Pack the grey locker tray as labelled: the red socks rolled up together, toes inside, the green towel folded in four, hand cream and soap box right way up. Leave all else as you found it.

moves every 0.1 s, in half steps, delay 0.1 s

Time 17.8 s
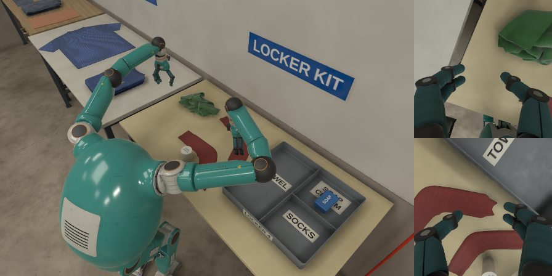C547 R529734460517599497479501402072t500455645i512544646m488544646e542688388 L431725577499600500590501457063t500540646i512460646m488460646e380682526

R394498553501530501500
R387496540500528503500e486496602
R383496524500526503500e478480591
R381496512501526501500e470478586
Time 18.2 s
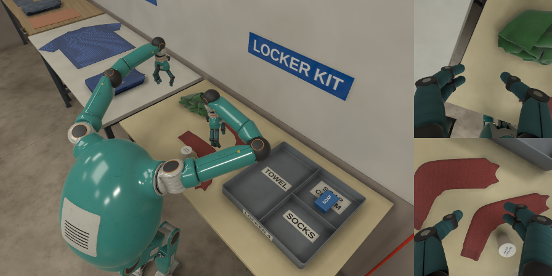C547 R505733470515599494460500408072t500455645i512544646m488544646e541689412 L431725577499600500590501457063t500540646i512460646m488460646e380682526

R377498505500526503500e465468581
R381500503500526503500e455462579
R387496503500524503500
R401496503500520503500
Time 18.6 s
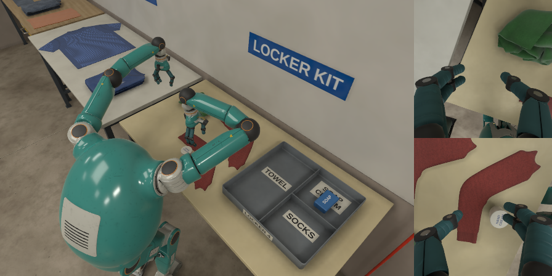C547 R479733471513599492443501418072t500455645i512544646m488544646e533682431 L431725577499600500590500457063t500540646i512460646m488460646e380682526

R429498503500516503500
R458500500500510503500
R482500499
hold
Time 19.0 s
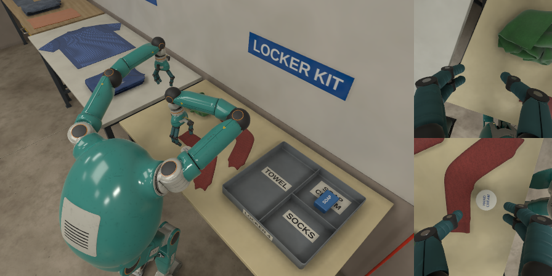C547 R466732471512599490435500424072t500455645i512544646m488544646e525680442 L431725577500600500590500457063t500540646i512460646m488460646e380682526

R501500501500500500500
R501500501
R500508500t500495500i500506500m500506500
R501528496t500493500i500507500m500507500
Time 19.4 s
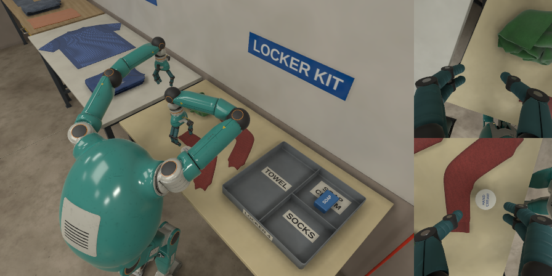C547 R466733471512599490435500424072t500455645i512544646m488544646e525679443 L431725577500600500590500457063t500540646i512460646m488460646e380682526

R503550494
R504564493
R504566493
R506560494
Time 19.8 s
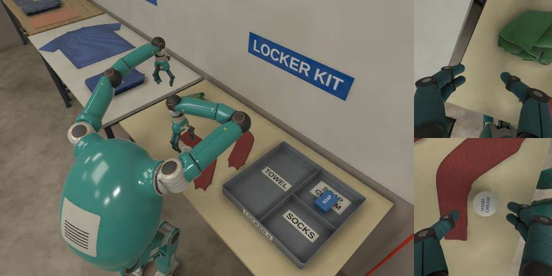C547 R466744470512599490435500424085t500448645i512550647m488550646e526684443 L431725577500600500590500457063t500540646i512460646m488460646e380682526

R506552494e507520499
R504544496
R504536496
R503520497
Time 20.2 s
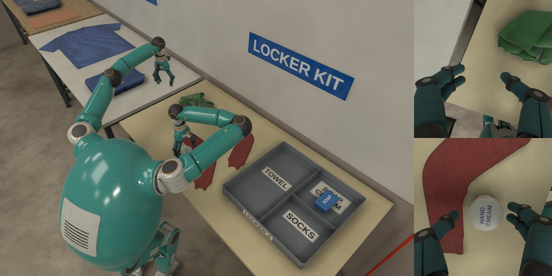C547 R467754469512599490435500424085t500448645i512551647m488550646e528690443 L431725577500600500590500457063t500540646i512460646m488460646e380682526

hold
hold
Rt500509500i500494500m500494500
Rt500515500i500488500m500488500
Ri500488500m500488500
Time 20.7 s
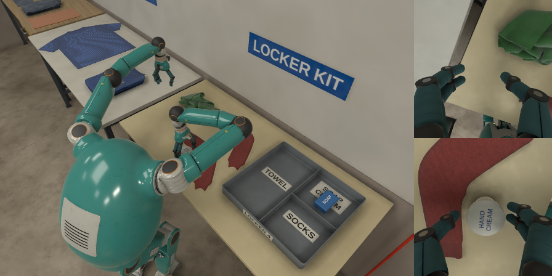C547 R467756469511599490435500424079t500452645i512548646m488548646e528691443 L431725577500600500590500457063t500540646i512460646m488460646e380682526

Rt500507500i500488500m500488500
Rt500505500i500488500m500488500
Rt500510500i500488500m500488500
Rt500506500i500497500m500497500
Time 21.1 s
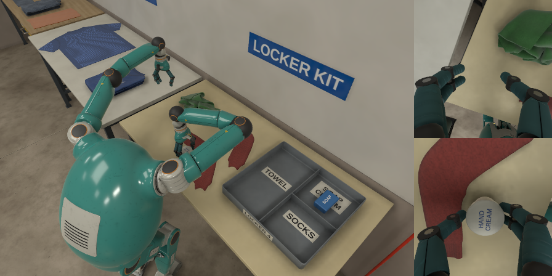C547 R467756469511599490435500424053t500463645i512534647m488534647e528691443 L431725577500600500590500457063t500540646i512460646m488460646e380682526

Rt500516497i500490498m500490498
Rt500526492i500482495m500482495
Rt500529490i500478494m500478494
R500494500i500477493m500476493
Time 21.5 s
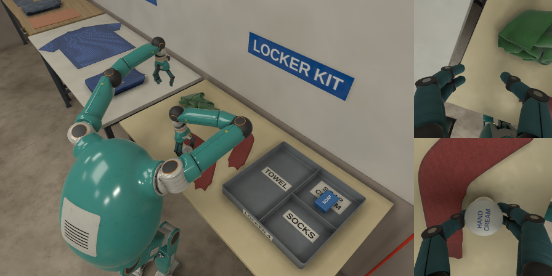C547 R467756469511599490435500424045t500469645i512531646m488531646e528691443 L431725577500600500590500457063t500540646i512460646m488460646e380682526

R500474500t500526491i500477494m500477494
R500450500t500525492i500478494m500478494
R500432500t500524492i500479494m500479494
R500426500i500480495m500480495
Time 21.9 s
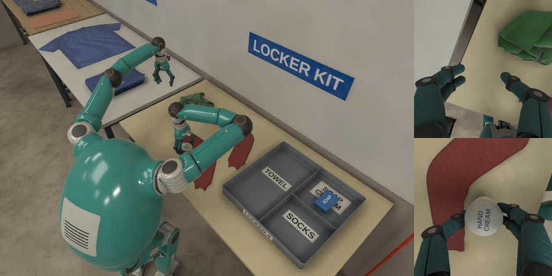C547 R467749469511599490435500424044t500469645i512531646m488531646e528688442 L431725577500600500590500457063t500540646i512460646m488460646e380682526

R500438500t500523493
R500460500
R500482500i500481495
R500494500
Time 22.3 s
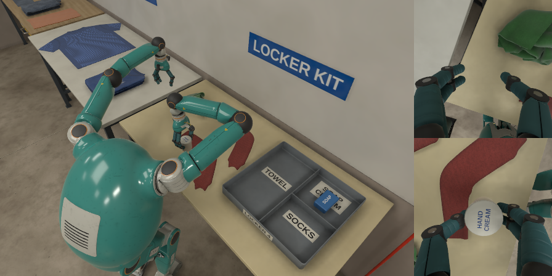C547 R467737469511599490435500424045t500469645i512531646m488531646e527682441 L431725577500600500590500457063t500540646i512460646m488460646e380682526

Rm500481495
hold
R506494497
R527480493
R555468493
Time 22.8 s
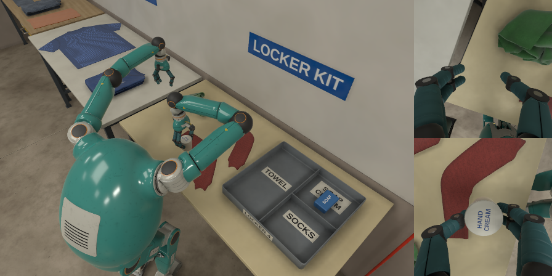C547 R469736468511599490435500424045t500469645i512531646m488531646e528682440 L431725577500600500590500457063t500540646i512460646m488460646e380682526

R588474503500502500500
R613484514500504500500e538506422
R622494517500504500500e535512422
R620498507500504500500e528510424
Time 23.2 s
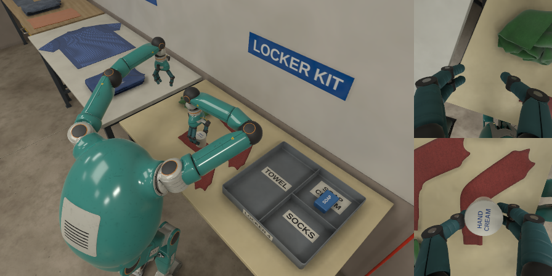C547 R489731470511599490434500425045t500469645i512531646m488531646e535682426 L431725577500600500590500457063t500540646i512460646m488460646e380682526

R620500487499504499500
R617498464500504497500
R613498449501504499500
R609498442501504499500
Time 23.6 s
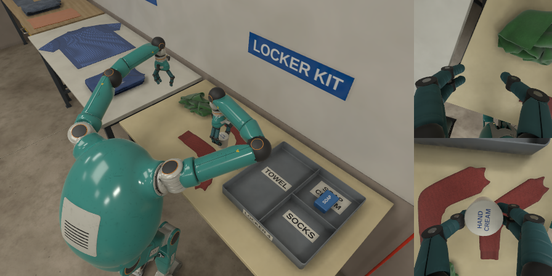C547 R514731466510599490432500427045t500469645i512531646m488531646e541684408 L431725577500600500590500457063t500540646i512460646m488460646e380682526

R606500439499504499500
R605500440499504499500
R606498442500504500500
R609498439501506499500
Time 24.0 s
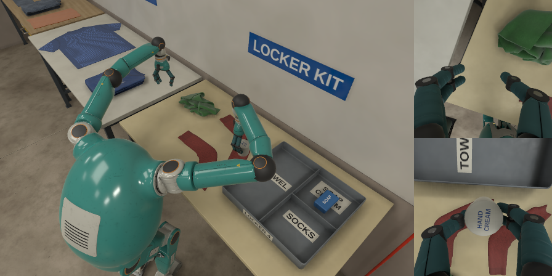C547 R538731453510599489429499429045t500469645i512531646m488531646e541686388 L431725577500600500590500457063t500540646i512460646m488460646e380682526

R606500439
R607500440499504499500
R607498440499504499500
R607498440500504497500
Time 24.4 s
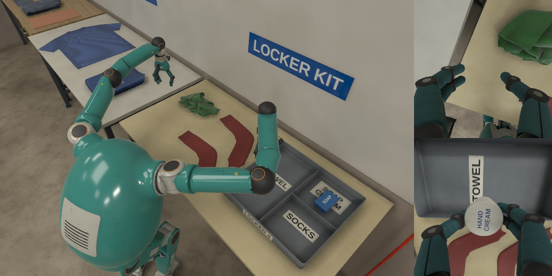C547 R561731439509599489427499432045t500469645i512531646m488531646e539685375 L431725577500600500590500457063t500540646i512460646m488460646e380682526

R606498442501504499500
R607500440500506500500
R607500440
R606502442499504499500
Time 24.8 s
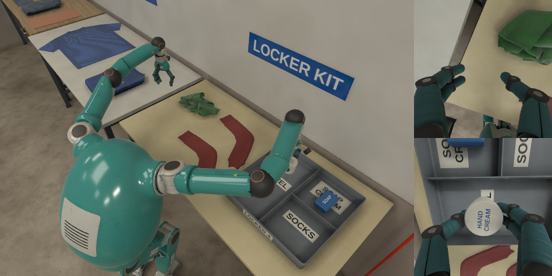C547 R585731426509599489424499435045t500469645i512531646m488531646e537685372 L431725577500600500590500457063t500540646i512460646m488460646e380682526

R607508443500504497500
R596522449500504497500
R569552464
R541574482
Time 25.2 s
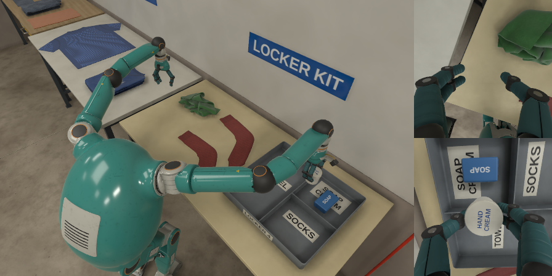C547 R606735414509599489423500437045t500469645i512531646m488531646e540688378 L431725577500600500590500457063t500540646i512460646m488460646e380682526

R517568494
R503552500
R499540501
R499536501500502500500
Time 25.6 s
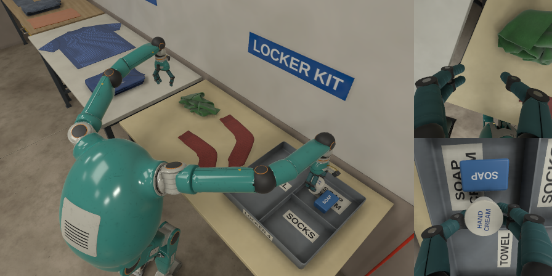C547 R610748412510599488423500437045t500469645i512531646m488531646e541690379 L431725577500600500590500457063t500540646i512460646m488460646e380682526

R500534503
R500528503e500500503
R500516500e500496503
hold
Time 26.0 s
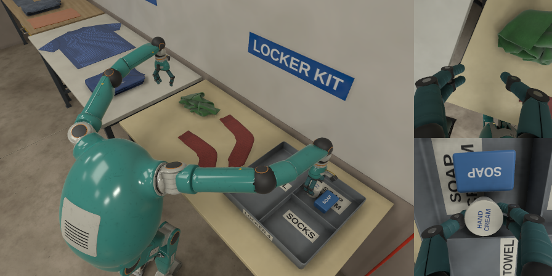C547 R610755412509599488422500437045t500469645i512531646m488531646e541691379 L431725577500600500590500457063t500540646i512460646m488460646e380682526

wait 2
Rt500515496i500487497m500487497
Rt500504500i500497500m500497500
Rt500499500i500501500m500501500
Rt500498500i500502500m500502500
R500502500t500497500i500503500m500503500
Rt500495500i500505500m500505500
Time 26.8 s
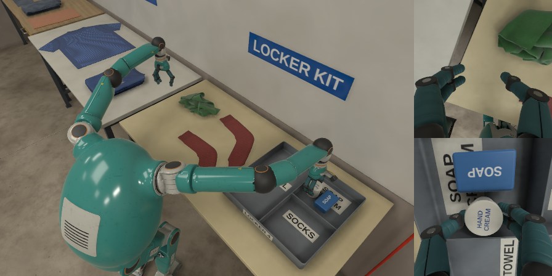C547 R610755412510599488422500437049t500466645i512533647m488533647e541691380 L431725577500600500590500457063t500540646i512460646m488460646e380682526

Rt500486500i500514500m500513500
Rt500488500i500512500
hold
hold
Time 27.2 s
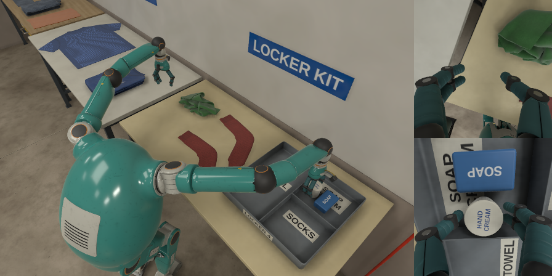C547 R610755412510599488422500437072t500455646i512544647m488544647e541691379 L431725577500600500590500457063t500540646i512460646m488460646e380682526

R499490501
R496464504
R493432507
R489404511500498500500
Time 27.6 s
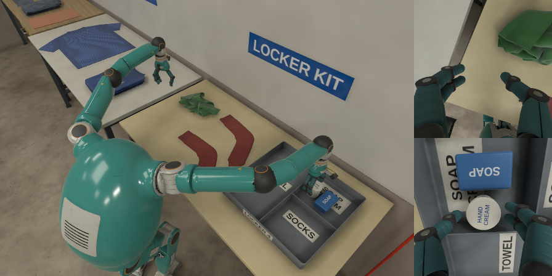C547 R609750413510599488422500437076t500453645i512546647m488546647e541690379 L431725577500600500590500457063t500540646i512460646m488460646e380682526

R473402521501494501500
R441432545500486503500
R414466567500480503500
R404486577500478503500
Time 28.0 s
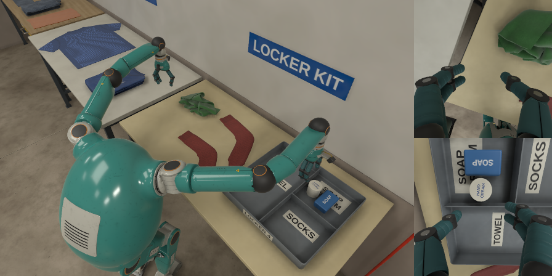C547 R600733421510599490427500432076t500453645i512546647m488546647e540687378 L431725577500600500590500457063t500540646i512460646m488460646e380682526

R403494578501478504500
R401496579501478504500
R400498578501478504500
R400498581501476504500
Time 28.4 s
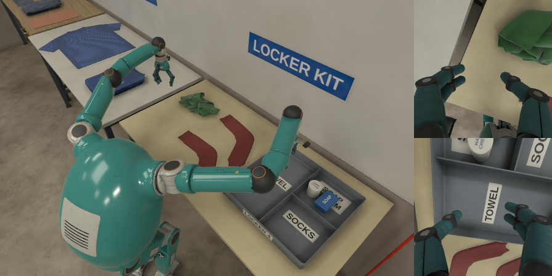C547 R579731437510599492439499421076t500453645i512546647m488546647e539686376 L431725577499600500590500457063t500540646i512460646m488460646e380682526

R401496579501476504500
R401496579500478506500e507494547
R403498578500478506500e507494555
R401494579501476504500
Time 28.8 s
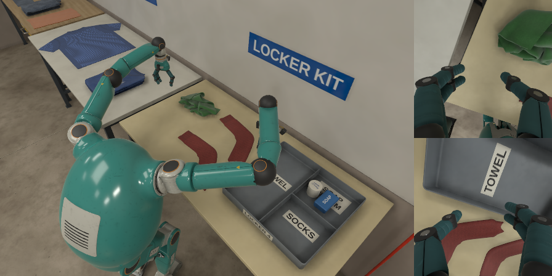C547 R557730455508599494454498411076t500453645i512546647m488546647e541686384 L431725577499600500590501457063t500540646i512460646m488460646e380682526

R401498577501476504500
R403496578503478506500
R401498579501478504500
R401496579501478504500e492498588
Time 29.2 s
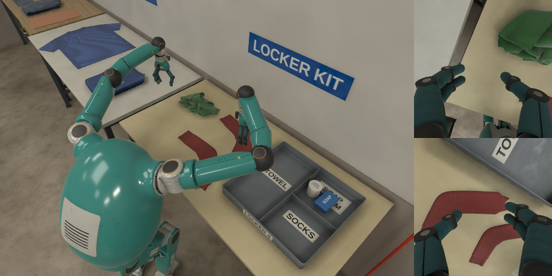C547 R536730472506600496470498405076t500453645i512546647m488546647e542686399 L431725577499600500590501457063t500540646i512460646m488460646e380682526

R403496578501478504500e485494589
R401496579501478504500e478494593
R401496579501476504500
R403496578501476504500
